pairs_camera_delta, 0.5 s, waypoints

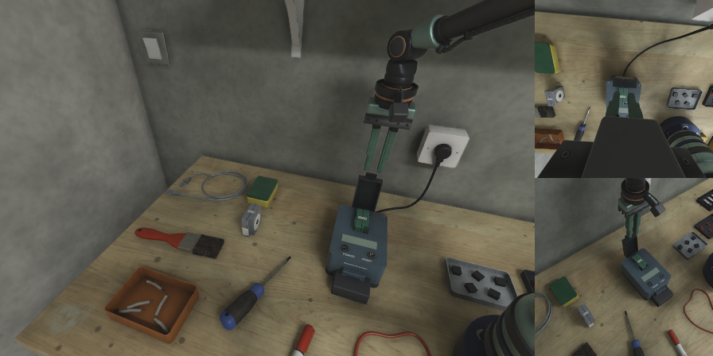R 226 -27 586, 0 80 60, 94 21 -28, 14. Camera 521, 0 -80 -60

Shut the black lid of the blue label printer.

position x=+15 y=+3 z=+55 rotation rx=+0.3 ry=-0.1 rz=+0.2
